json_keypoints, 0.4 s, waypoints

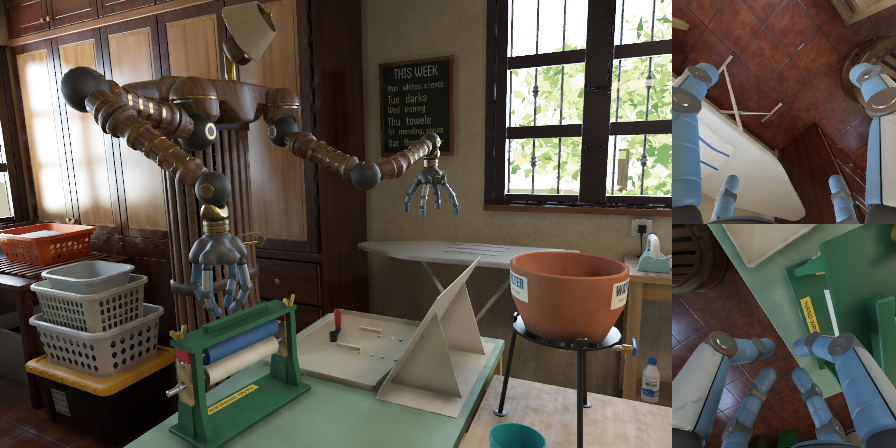R 493 -598 218, 0 0 -100, 28 -96 1, 38, tips 0 -29 179, 29 0 179, 0 28 179, -28 0 179. L 607 565 299, 0 0 -100, 4 -100 0, 195, tips 0 110 179, 110 0 179, 0 -110 179, -110 0 179. Base. Camera 1314 -1426 596, -50 85 -17, 86 51 -4
{"right": {"points": [493.0, -597.1, 337.6, 484.9, -570.0, 217.4, 501.4, -625.4, 217.7], "thumb": [0.0, -29.0, 178.6], "index": [28.5, -0.2, 178.5], "middle": [0.2, 28.4, 179.0], "ring": [-28.4, -0.1, 178.7]}, "left": {"points": [607.1, 565.0, 419.0, 611.8, 457.2, 299.1, 602.6, 672.4, 298.9], "thumb": [0.0, 109.7, 178.8], "index": [109.8, 0.0, 178.8], "middle": [0.0, -109.8, 178.8], "ring": [-109.8, 0.0, 178.8]}, "base": [0.0, 0.0, 0.000]}

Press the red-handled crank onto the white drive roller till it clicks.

{"right": {"points": [496.9, -459.3, 284.3, 493.9, -430.9, 164.1, 499.4, -489.0, 164.4], "thumb": [0.0, -29.1, 178.6], "index": [28.7, -0.2, 178.5], "middle": [0.4, 29.2, 178.9], "ring": [-28.4, -0.1, 178.8]}, "left": {"points": [607.0, 564.4, 419.1, 611.7, 456.6, 299.2, 602.6, 671.9, 298.9]}, "base": [-0.1, 0.1, 0.000]}
